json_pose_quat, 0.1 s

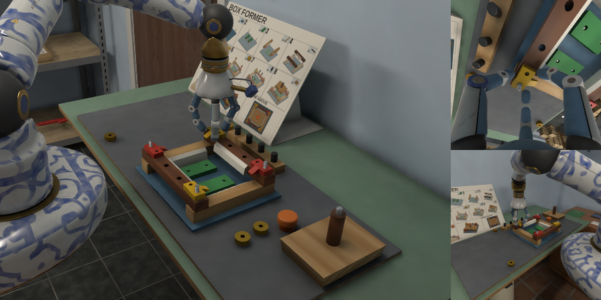R 521 81 87, 1 -1 -100, -100 -1 -1, 45, tips 0 -30 147, 26 16 146, -26 15 146. Base. Camera 1 -744 609, 48 71 -51, 84 -54 3
{"arm": {"position": [0.521, 0.081, 0.087], "rotation": [0.001, 0.711, -0.703, 0.005], "gripper": 0.045, "thumb": [0.000, -0.030, 0.147], "index": [0.026, 0.016, 0.146], "middle": [-0.026, 0.015, 0.146]}, "base": [0.000, 0.000, 0.000]}

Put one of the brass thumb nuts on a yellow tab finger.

{"arm": {"position": [0.521, 0.082, 0.106], "rotation": [0.001, 0.718, -0.696, 0.005], "index": [0.026, 0.015, 0.146]}}
